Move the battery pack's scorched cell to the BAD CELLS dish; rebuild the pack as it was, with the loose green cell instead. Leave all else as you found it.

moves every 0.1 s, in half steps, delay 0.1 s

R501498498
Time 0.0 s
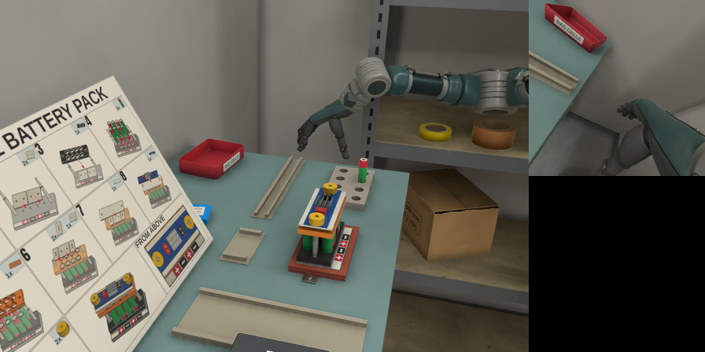C526 R537634557500600499411500545096t515488623i521606624m504606625r487607622l472604602e640598561

Rm500498500
Ri498500500m500481499r500489501l500498501
Ri496500500m500456485r500458494l502476507
Ri495500500m502446462r502437467l506446496
Rm502461457r503451448l507440468
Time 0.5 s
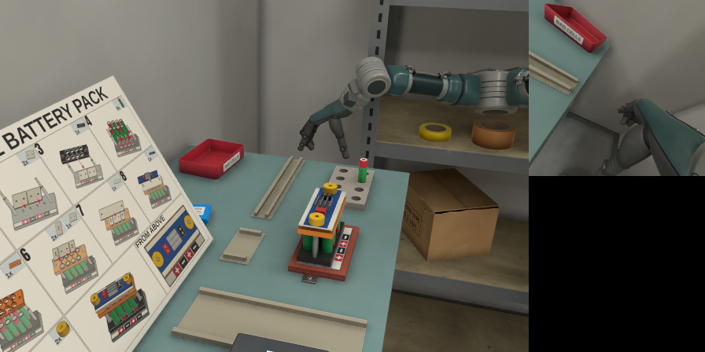C526 R537634557499600499411500545085t515488623i518605624m504571616r487575619l473588608e640598561

Ri498500500m502484470l505463455
Rl501490466
Rm500499494
Ri500499500m500500496r500501495l500501494
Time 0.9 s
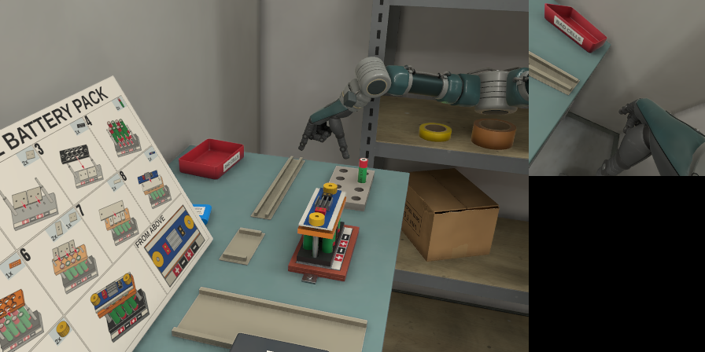C526 R537634557499600499411500545072t515488623i515605624m506544577r490539570l478538563e640598562

R501490494t500506501i500494501m500500497
R500476491t500511501i500489501
R497450483t500512501i500486501
R496424476t500513500i500486500
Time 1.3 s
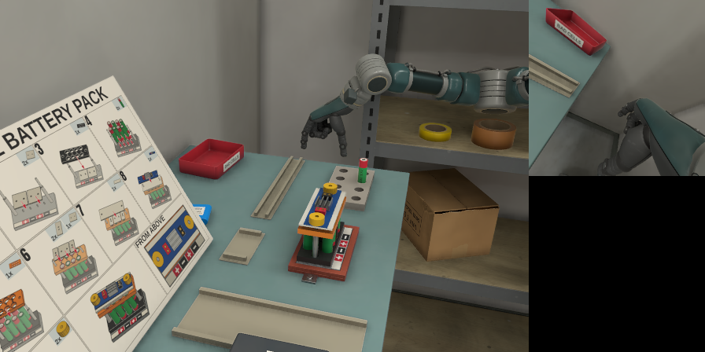C526 R537631557500600499411500545059t515496624i515596625m506544574r490540566l479539560e640598562

R497408463503500499500t500512500i500487500
R505404452t500513500i500487500
R516412437t500513500i500488500
R529424423t500511500i500495500
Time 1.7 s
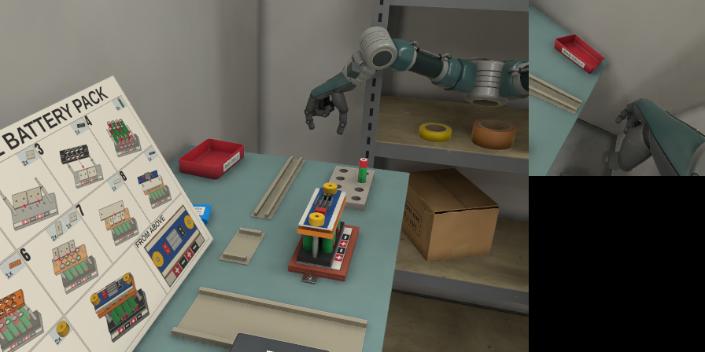C526 R537613549500600500411500545034t515512624i515578625m506544574r490540566l479539560e635593562

R539438412t500508500i500495500e481480498
R544442406t500505499i500492499m500500499r500500499
R544448406t502526493i503470491m500500497r500500497l501501498
R541452409t500501500i500499500m500500501r499500500l500501500e468482489
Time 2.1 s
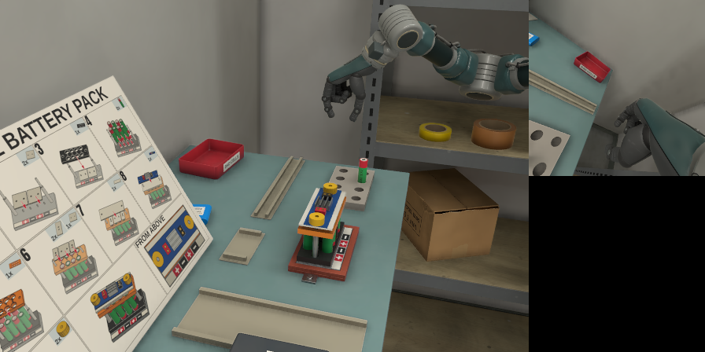C526 R545600532499600500411499545018t515523624i516568625m506544574r490540566l479539560e631588561

R533462425i499509502m500500501r500500501e473468496
R525472448l500500501e483460503
R515484472i499506501e495468506
Re500484504
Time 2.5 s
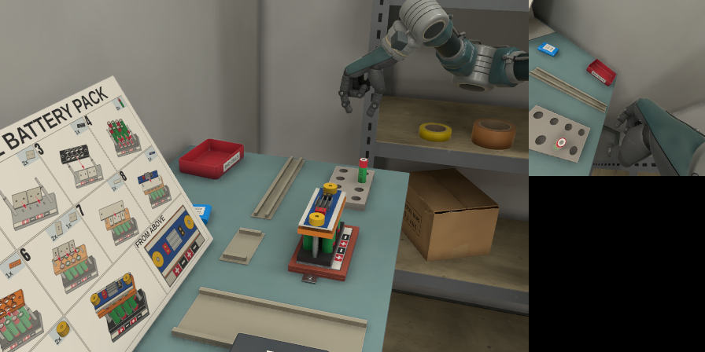C526 R551593519500600500410500545019t515523624i515570625m506544574r490540566l478539560e625583560

R502498496
hold
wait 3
R501498494
hold
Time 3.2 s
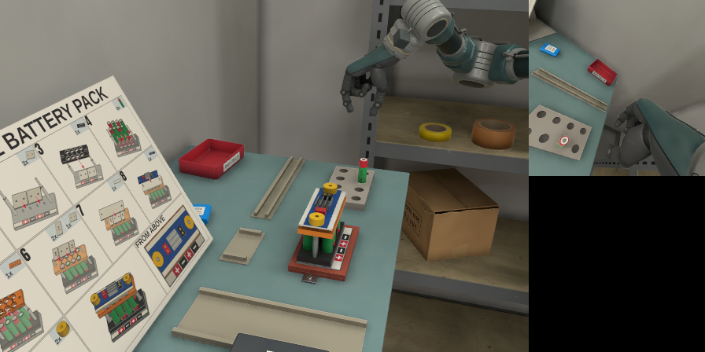C526 R551593518500600500410500544020t515522624i515571625m506544574r490540566l479539560e625581561

hold
hold
B500501500
B501507502
B503518504
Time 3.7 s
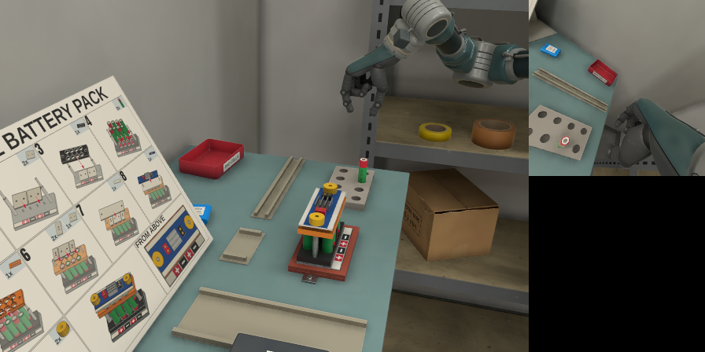C526 R551593518500600500410500544020t515522624i515571625m506544574r490540566l479539560e625581561

B505531507
B506543510
B507553512
B508560514
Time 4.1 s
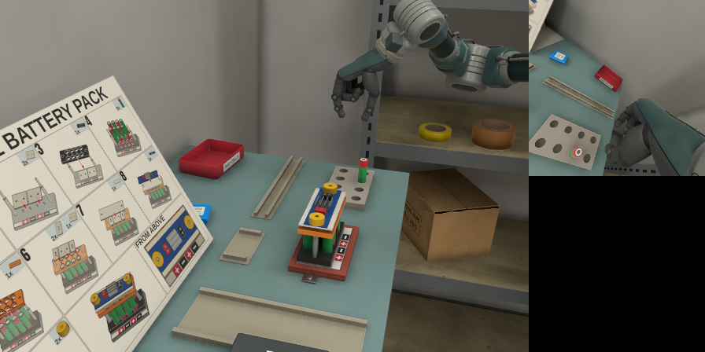C526 R544593507500600500410500543020t515522624i515571625m506544574r490540566l479539560e616581551

B509565515
R503500499 B510568516
B510570516
B509568516
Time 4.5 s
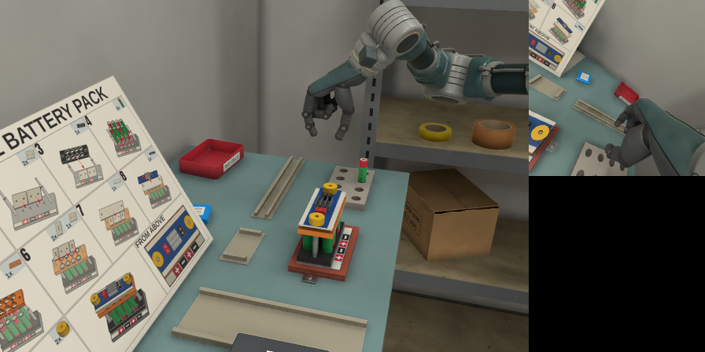C526 R524593477500600500408500539020t515522624i515571625m506544574r490540566l479539560e593581521

B508564515
B508558513
B507550511
B506540509
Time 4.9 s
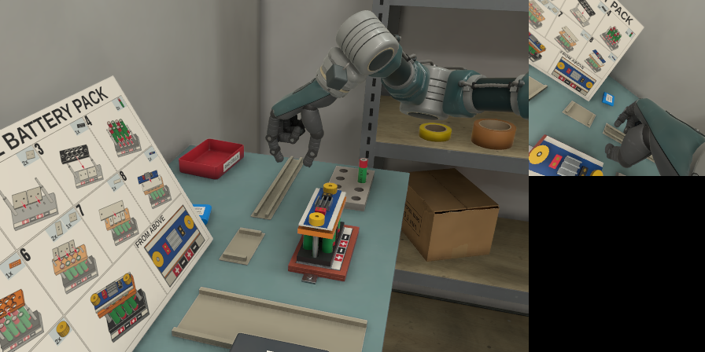C526 R509593449500600500406500535020t515522624i515571625m506544574r490540566l479539560e576581498

B504528507
B503516504
hold
hold
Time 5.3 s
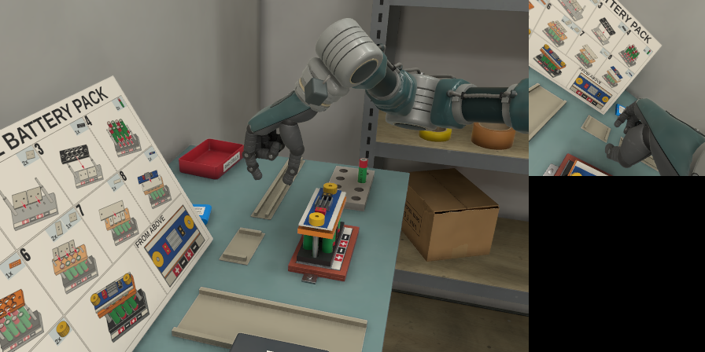C526 R503593438500600500406500533020t515522624i515571625m506544574r490540566l479539560e571581490

hold
hold
hold
hold
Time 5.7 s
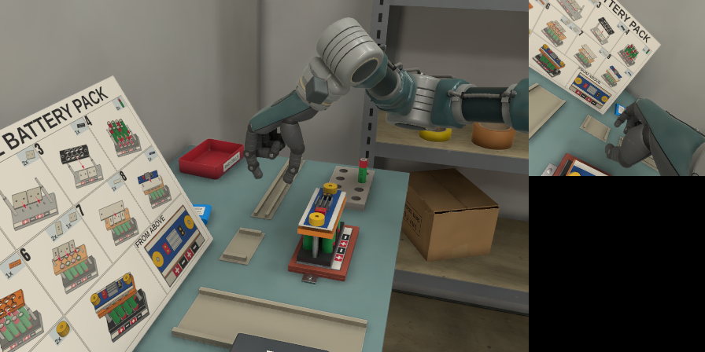C526 R503593439500600500406500533020t515522624i515571625m506544574r490540566l479539560e571581490

hold
hold
hold
E494500
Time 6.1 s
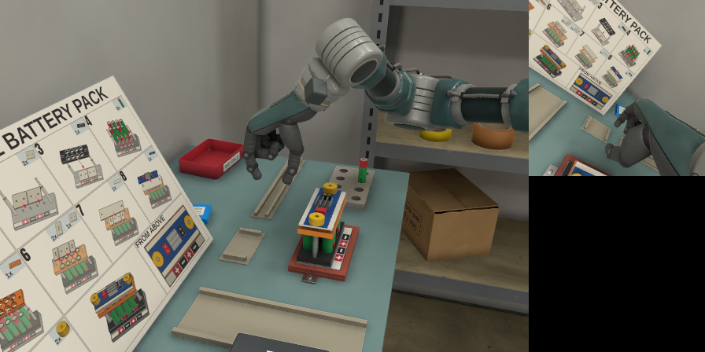C526 R503593438500600500406500533020t515522624i515571625m506544574r490540566l479539560e571581490

E475500
E445501
E410501
E379502
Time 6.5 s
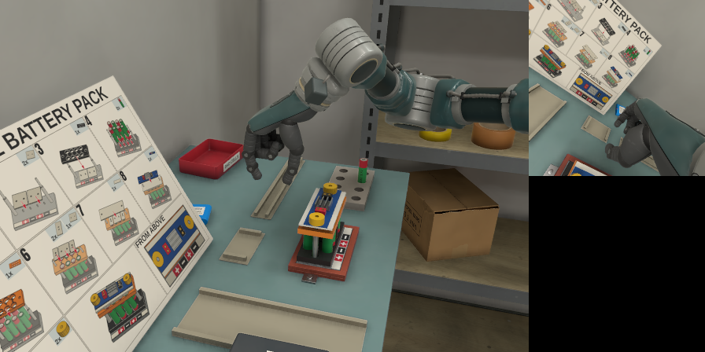C526 R503593438500600500406500533020t515522624i515571625m506544574r490540566l479539560e571581490

E358502
E348502
E351502
E367502
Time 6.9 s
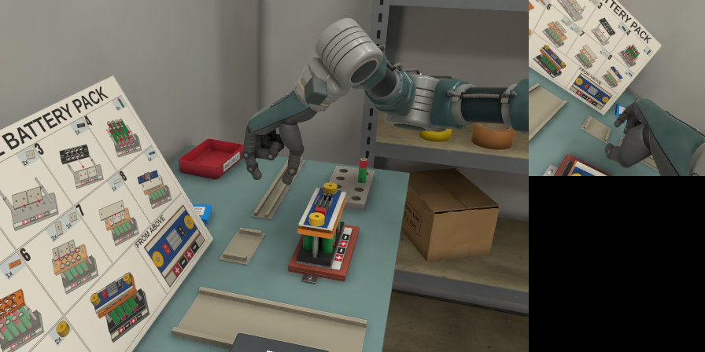C526 R503593438500600500406500533020t515522624i515571625m506544574r490540566l479539560e571581490

E395501
E431501
hold
hold
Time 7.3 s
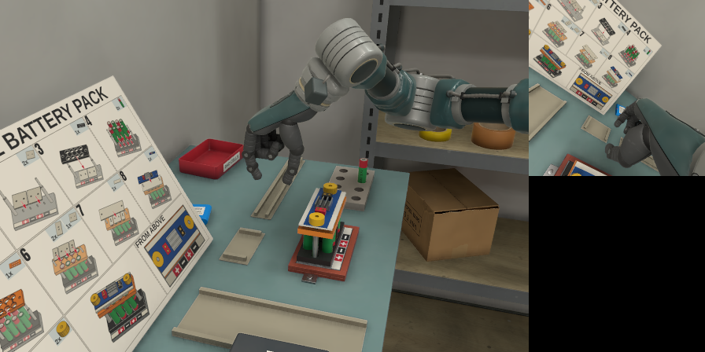C526 R503593438500600500406500533020t515522624i515571625m506544574r490540566l479539560e571581490

hold
hold
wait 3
R501498494
R502494489501498502500e499490503
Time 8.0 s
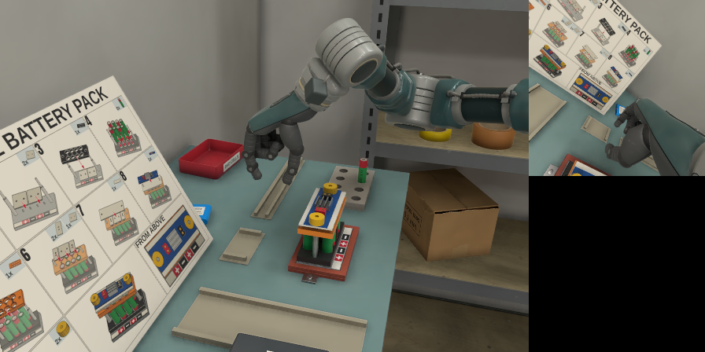C526 R503593438500600500406500533020t515522624i515571625m506544574r490540566l479539560e571581490

R504486481502496503500e500476507
R506480472501494504500e499460510
R508474466501492504500e497442509
R514474460501492504500e497430509
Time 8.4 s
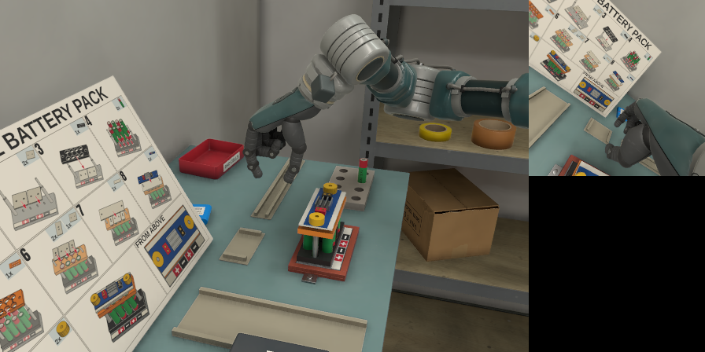C526 R503590434498600501405498530020t515522624i515571625m506544574r490540566l479539560e570576491

R520474461502494503500e499416510
R524478465502494503500e509412511
R529482471e514410507
R533488478499500498500e521408506
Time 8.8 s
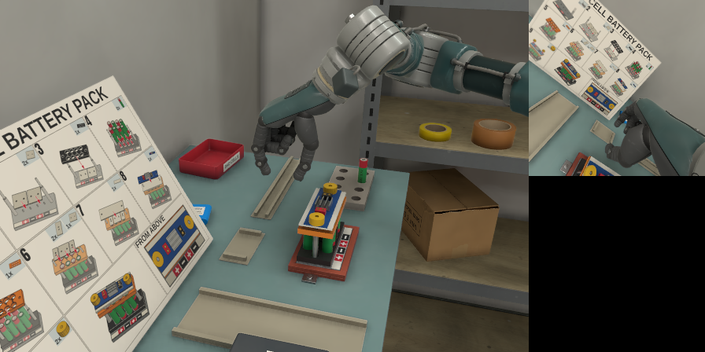C526 R507585427495600502403495526020t515522624i515571625m506544574r490540566l479539560e570560492

R534494487499504496500e524414503
R533494495499506496500e530416502
R531496499498508497500e530430502
R527496501497508495500e529442500
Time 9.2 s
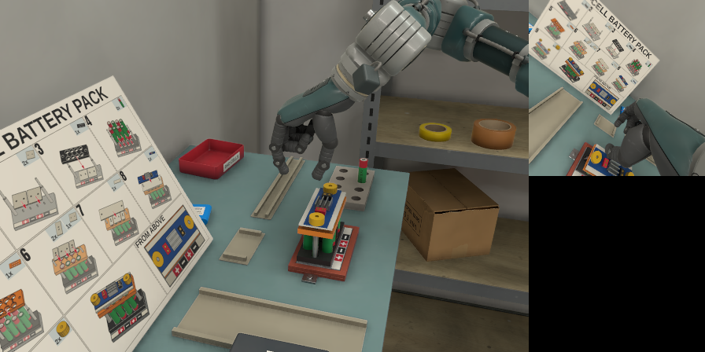C526 R514584426498600502404497529020t515522624i515571625m506544574r490540566l479539560e574542493

R523498502498508497500e524456501
R516498502499506498500e517474501
R510498501e510486501
hold
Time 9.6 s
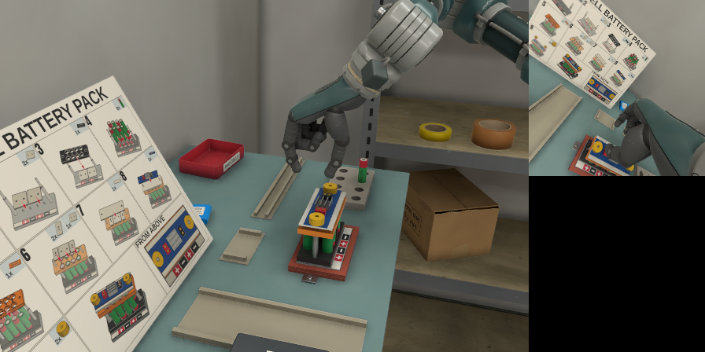C526 R518584426499600500406499533020t515522624i515571625m506544574r490540566l479539560e579532493

hold
R501500497
hold
R501500497t500502500i500499500
R501502497500508500500t500505500i500495500
R503504498500520500500
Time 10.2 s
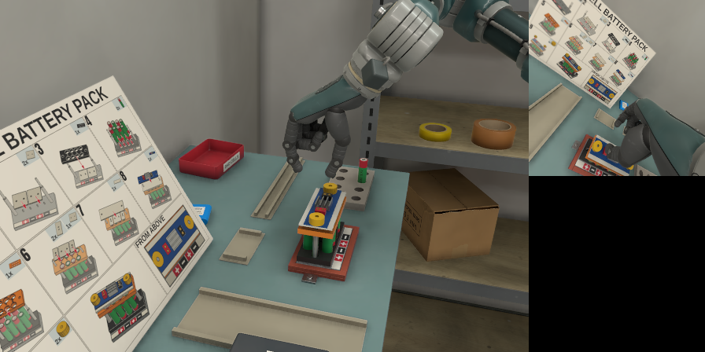C526 R518584427500600500406500533020t515523624i515571625m506544574r490540566l479539560e579532493

R506508498500538500500t500504500i500495500
R506510498500556500500t500504500i500496500
R506514498500568500500i500496499e455482453
R509516499500574500500t502519494i503480493m500500498r500500498l500500498e457472447
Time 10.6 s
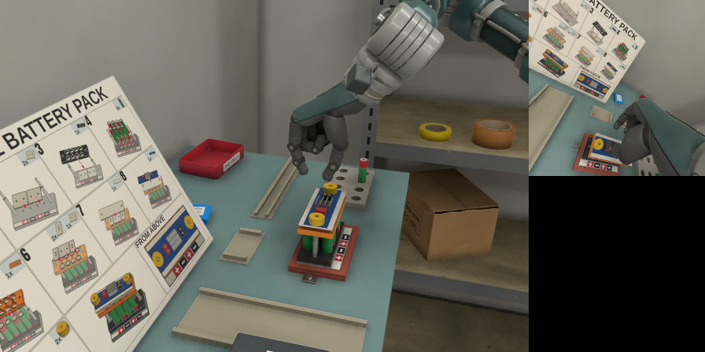C526 R519586427500600499420500560010t515529624i515565625m506544574r490540566l479539560e572529486

R510514501502572499500t500501500i500499500m500500501r499500500l500499500e467452440
R510512501503570501500t501512496i502489496m500500499r500500499l500500499e479436435
R507510500501556502500t499491503i498509503m500500501r500500501l500500501e489440440
R506508498500540500500t499493502e493466461
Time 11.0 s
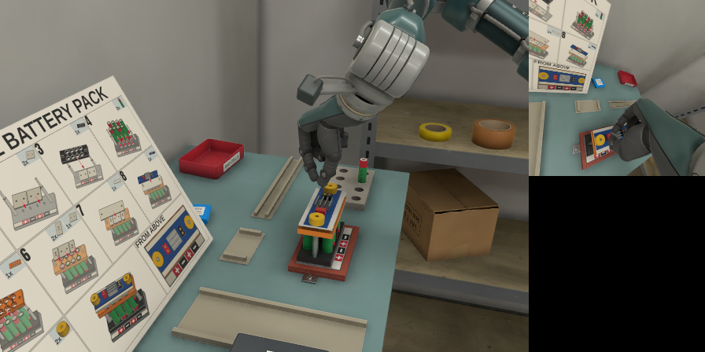C526 R520589427500600500459500591000t516540622i517553622m506544573r490540565l478539559e567518474

R504504499500520500500i498509503
R502502499l501500500
hold
R501498497500500500500i500501500
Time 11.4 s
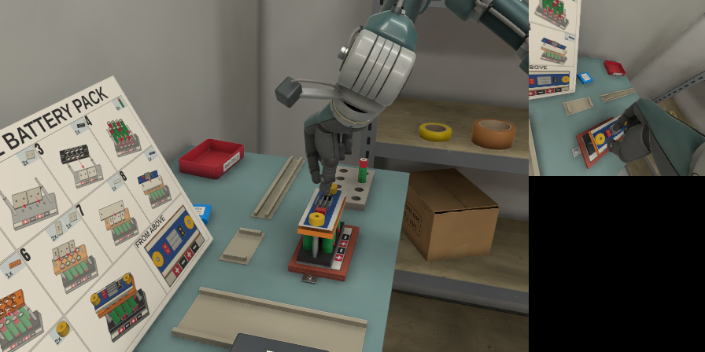C526 R521590428500600500471500596007t515531624i515562625m506544574r490540566l478539560e567517471

hold
hold
R502500496
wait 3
R499514498t500504500i500496500
R499528498t500505500i500495500
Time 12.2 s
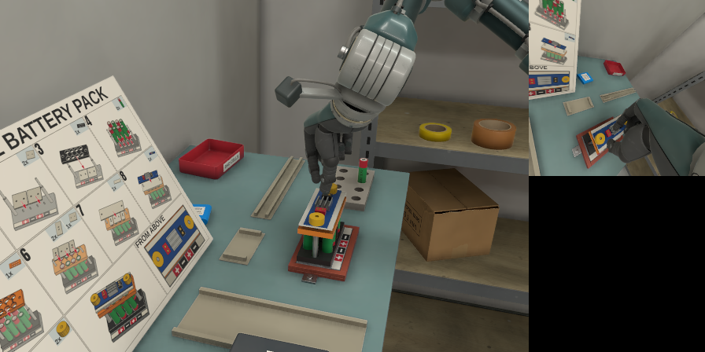C526 R521590427500600500471500596008t515531624i515563625m506544574r490540566l479539559e567517471

R499536498t500505500i500495500
R499534498t500504500i501495500
R501528497t500504500i501495500
R501520497t500504500i501495500
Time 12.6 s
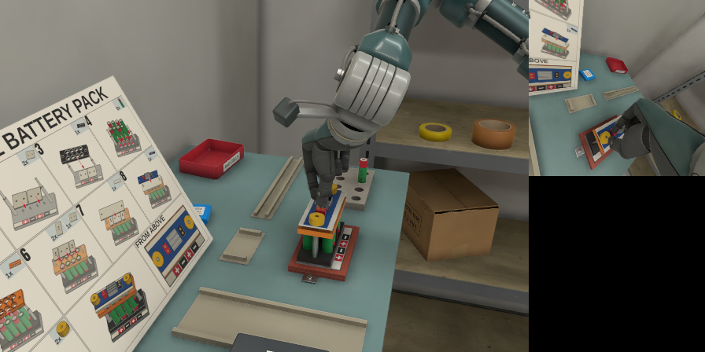C526 R520597428500600500471500596000t515537624i516556626m506544574r490540566l479539559e564520471

R502514496t500504500i500495500
R501512497t500504500
Rt500503499i500496499
Rt501508497i502491497m500500498r500500498l500500499
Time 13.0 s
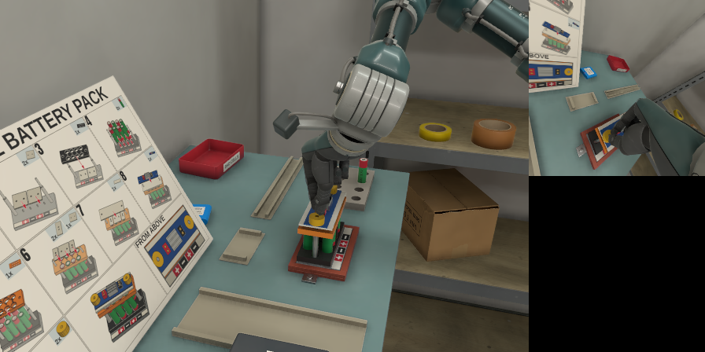C526 R520600427500600500471500596000t515540625i516553626m506544574r490540566l479539559e563522471

Rm500500497r500500497l500500497
Rt500505498i501495498m500500497r500500497
Rt500505499m500500497r500500497l500500497
Rt500504499m500500497l500501498
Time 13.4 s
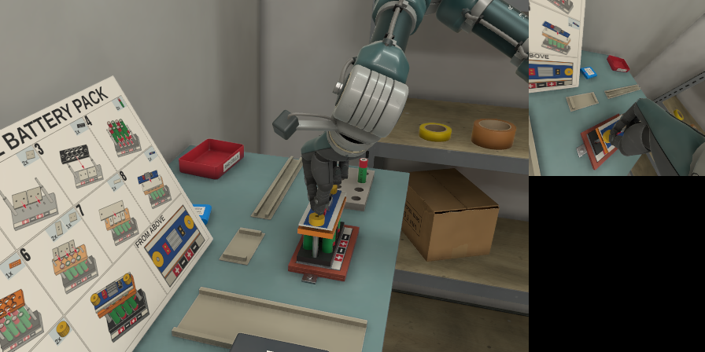C526 R520600427500600500471500596000t515540624i517551625m506544570r490540562l479539556e563522471

Rr500501498
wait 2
R503504498i501496499
R503508498
R501508497
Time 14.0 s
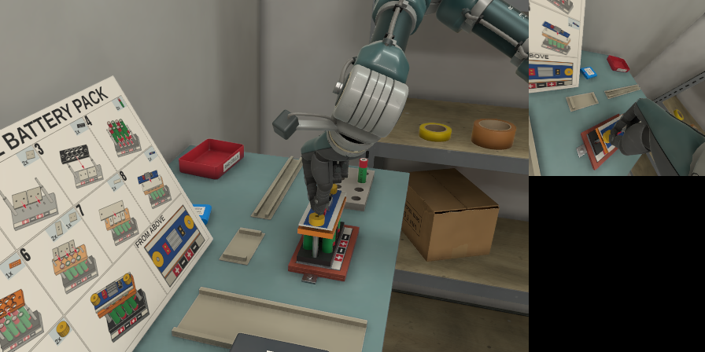C526 R520601428500600500471500596000t515540624i517552626m506544568r490541561l478540555e563522471

hold
R501500497t500503498
hold
hold
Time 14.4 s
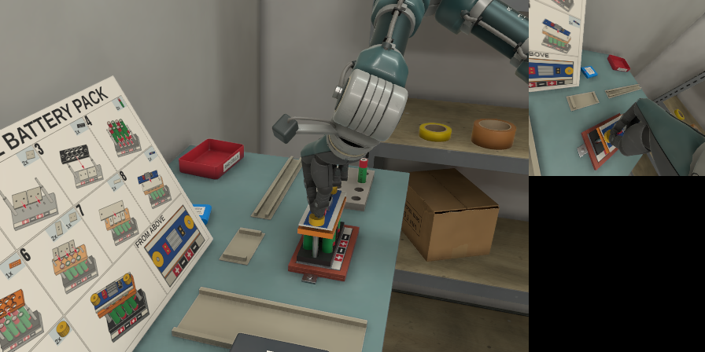C526 R520602427500600500471500596000t515540624i517552626m506544568r490541561l478540555e562523471

hold
R501504497
R501508497
R503508498
hold
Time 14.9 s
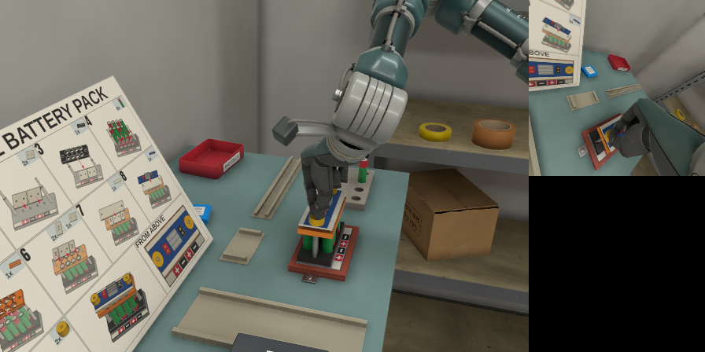C526 R520603428500600500471500596000t515540624i518551626m506544568r490541561l478540555e562523471

hold
hold
Ri500497499
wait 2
R503498498t500502499i500499499
R504496499t500493500i499508501m500500503r500500502l500500502
R503494501t500484501i498518501m500500505
Rt500482500i498520500m500500505r500500502
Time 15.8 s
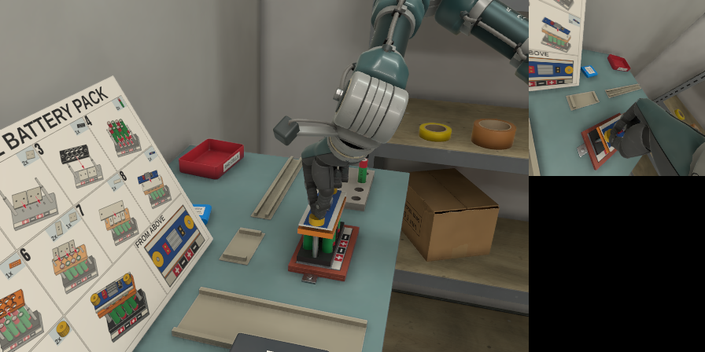C526 R520602428500600500471500596000t515538623i517553625m506544569r490541561l478540555e562523471

Rt500488500m500500502r500500502l500500502
Rt500495500m500500501r500500502
Rr500500502
hold
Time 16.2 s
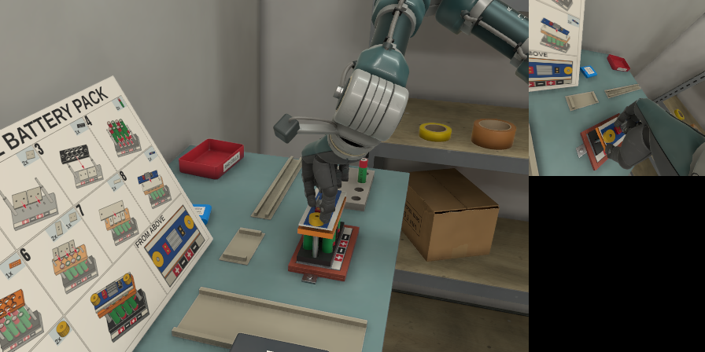C526 R520602428500600500471500596022t515521624i515573625m506543574r490541564l478540558e562523472

Rr500499501l501499501
Rt500501500r500499501
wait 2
R499510496t500504500i500496500
R499518496
R499516496t500504500i500496500
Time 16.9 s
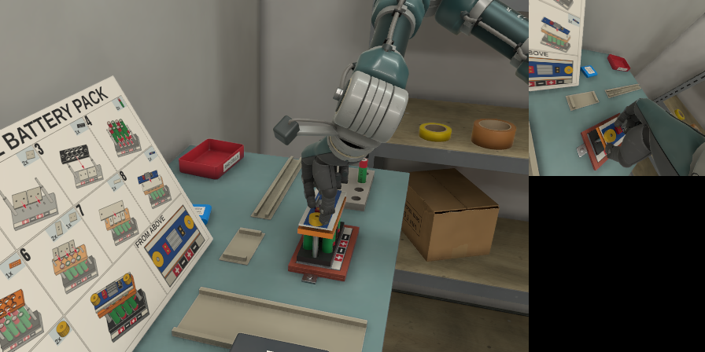C526 R520604428500600500471500596017t515525624i515570626m506543574r490540566l479539559e561524471

Rt500503500i500496500
R501500497t500503500i500496500
R501500497500498500500t500503500i500496500
R501500497500482500500t500503500i500496500e509492506
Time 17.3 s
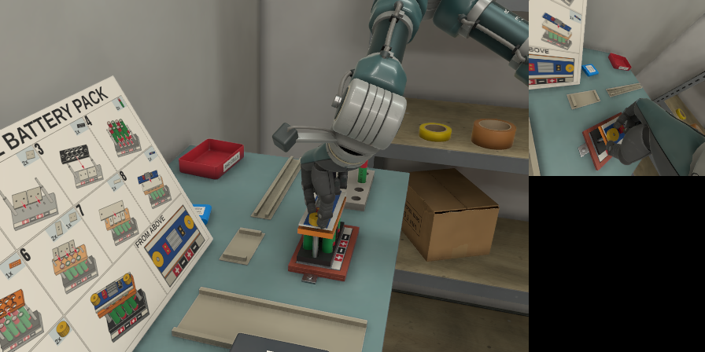C526 R520605428500600500471500596012t515528624i515566626m506543574r490540566l479539559e561524471

R501498497500460500500t500504500i500501500
R503498498500432500500
R503500498500412500500t500499500i500498500
R502500499500402500500t500504499i500492499e565508570
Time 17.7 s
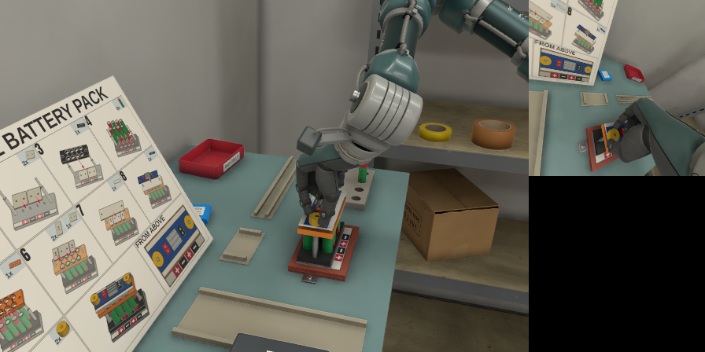C526 R520605427500600500441500581010t515531624i515567626m506544574r490540566l479539559e565523475

R502500499500400500500t501511497i502486496m500500497r500500497l500500498
R502500496500400500500t501517495i503482494
R502500496500400500500m500500497r500500497l501500497e581528568
R502500496500404500500i502483494m500500497r500500497
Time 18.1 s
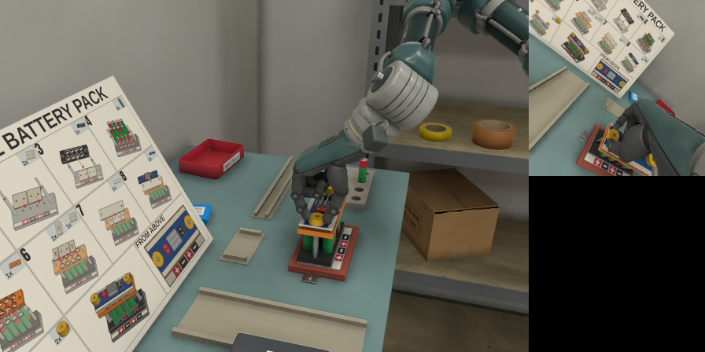C526 R520605428500600500403500524007t516531624i516563625m506544571r490540563l479539557e579526489

R502500496500408500500m500500497r500500497l501501498
R501500497500422500500m500500497r500500497l500500498
R501500497498438501500
R501500497498462501500t501517495m500500497r500501497l500500498
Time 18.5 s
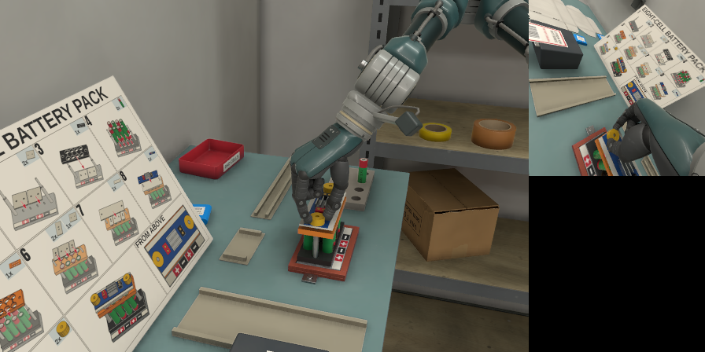C526 R520605428500600500406500466007t516531624i515562625m506544568r491540560l479540555e591531498

hold
Rm500500497l500501498
Rm500500497r499501498
hold
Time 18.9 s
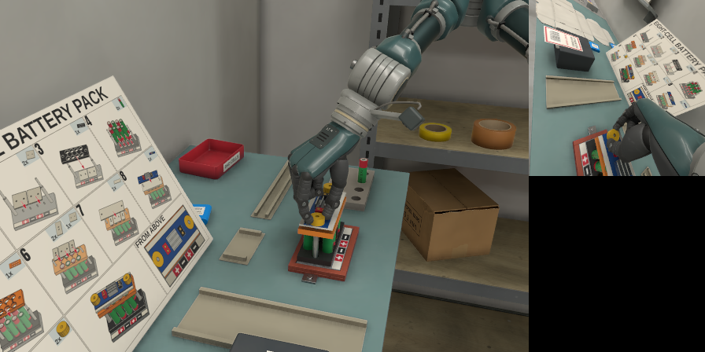C526 R520605428500600499411500455007t516531624i515562625m507544564r490541557l479540552e593532500

hold
R501500497502476499500t500516495i502484495m500501499r500502499l500501499
R501500497502452499500
R501500497500436500500t500515495i502485495m500501500e500544514
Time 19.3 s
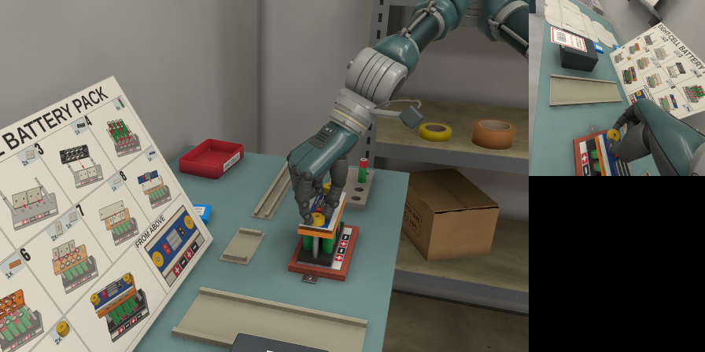C526 R520604428500600500416500446008t516531624i515562625m507545562r490542556l478541551e593532500

R501500497500430500500i502486495e496574522
R501502497500426500500t500515495e482592517
R501502497500414500500i502487496e468596507
R501502497500398500500t500514496
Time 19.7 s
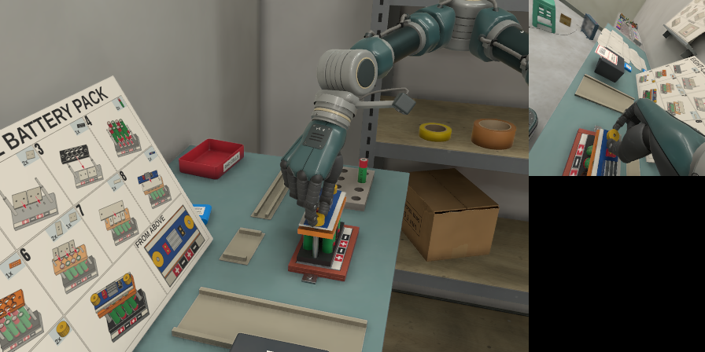C526 R520604428500600500450500413008t516531624i515562625m507545563r490543556l478541551e591544503

R501502497500386500500
R501502497500382500500
R502502496501382497500e411522446
R502502496501380497500e409506435
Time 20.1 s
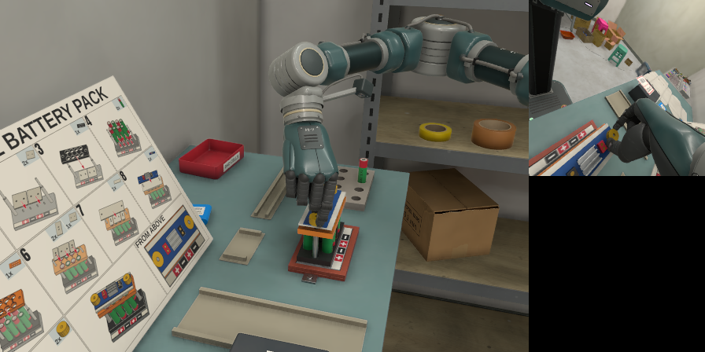C526 R520604428500600500525500403008t517531624i515562625m507545563r490543556l478541551e579556498

R501500494502380499500e416492431
R501500494502380499500e424486428
R501500494503382501500e434472429
R499500496503382501500t497514496e444440427
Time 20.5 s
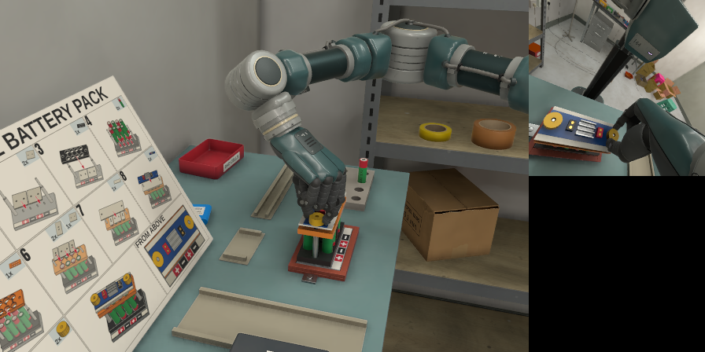C526 R520605428500600499588499452008t517531624i515562625m507545563r490543556l478541551e563556485

R499498496503380501500e457410425
R501498497503382501500e470408429
R501498497502398499500
R501498497504420499500e491466468
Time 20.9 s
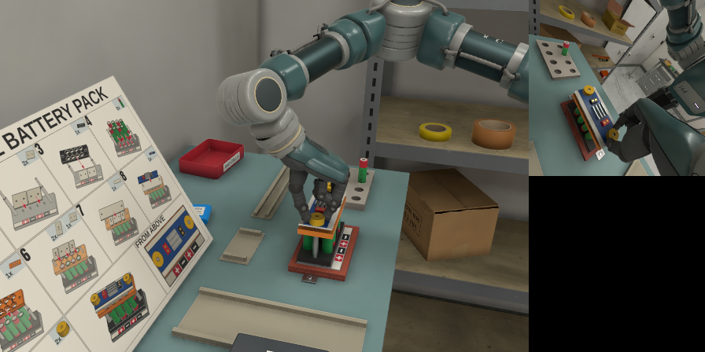C526 R520605428500600499595501530008t517531624i515563625m507545563r490543556l478541551e554541472

R502500496503450501500
R502498496e498482487
R502500496503494501500
hold
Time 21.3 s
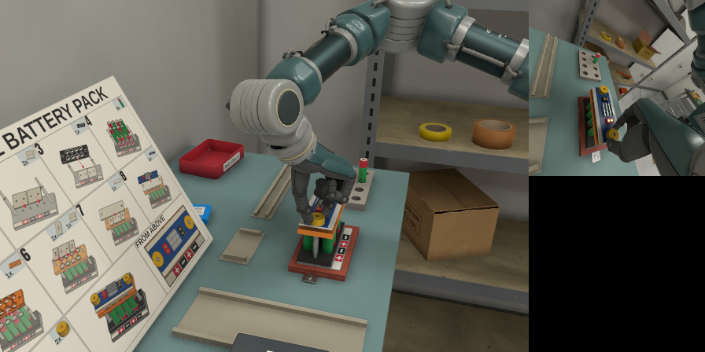C526 R520605428501600499582500557008t516532624i515563626m507545563r490543556l478541551e553536468

hold
R502498496501502502500t498509497i502490497
R502498496501506502500t499502499i500498499
Rt500499500i500501500
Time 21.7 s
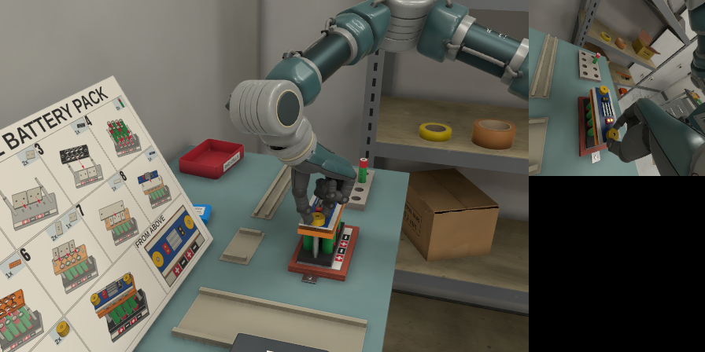C526 R520605428501600499583500556008t516531624i516563626m507545563r490543556l478541551e553536467

R501494497501506502500t500499500i500501500
R501488497503524501500t500498500i500502500
R500484500503548501500t500498500i500502500
R500488500501580502500t499494500i499506500m500499503r500499502l500499501e510502519
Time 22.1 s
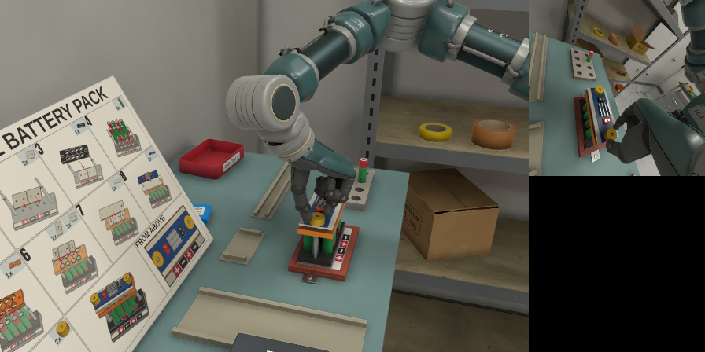C526 R520603427501600500591500541012t516529624i515566626m507545563r490543556l478541551e553536468

R500496500501604502500t499494500i500506500m500499507r500497503l501497503e523502535
R502500499501616502500m500498507r500498506l501498505
R502500499501618502500i500501500m500500506r500499504e542506556
R503500498500620500500m500500505l500500502
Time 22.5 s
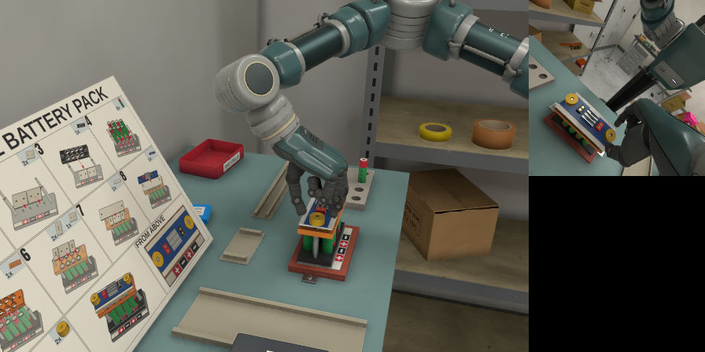C526 R520602427500600500597500476019t516523624i515572626m507543570r490540560l479539555e557537474

R503500498500620500500r500500502l500500502
R503500498499618503500
R502498499499618503500r500500502
R502500496501620502500r500500502l501500502e588502564
